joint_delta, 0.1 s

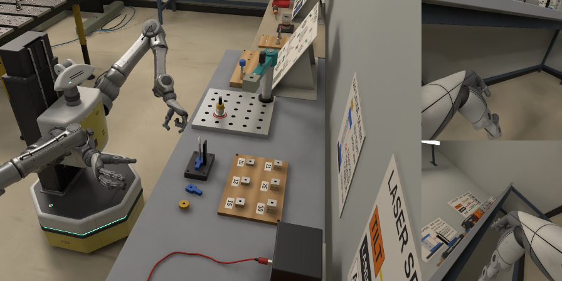R joints -30 107 64 143 -144 90 -9, 492 -406 789, 99 13 -3, 13 -99 8, 104, tips 9 -10 133, 25 112 135, 7 113 135, -11 113 131. L joints 132 77 -133 144 34 -21 135, 489 69 620, -9 -58 -81, -99 16 0, 28, tips 15 -20 122, 17 -81 123, 7 -47 80, -11 -44 71. Torso joints 172. Base. Camera 987 -1266 1621, -19 78 -60, 97 24 0

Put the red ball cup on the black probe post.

R499501499500500500501500 L400503544491426485518490t500491498i501508498m500500498r500500498
